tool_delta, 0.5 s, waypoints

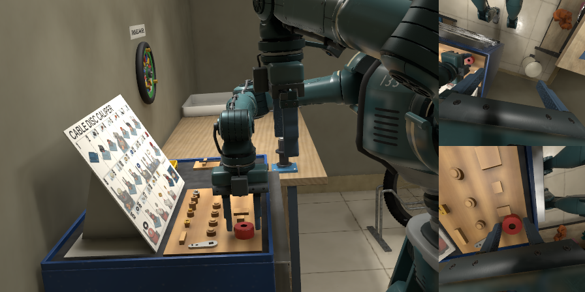R 16 431 973, 0 100 0, 100 0 -6, 47. L 87 203 771, 0 100 0, 1 0 -100, 110. Base. Camera 466, -2 26 97, 100 8 0

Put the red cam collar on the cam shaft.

R500500502500500500460 L500500500
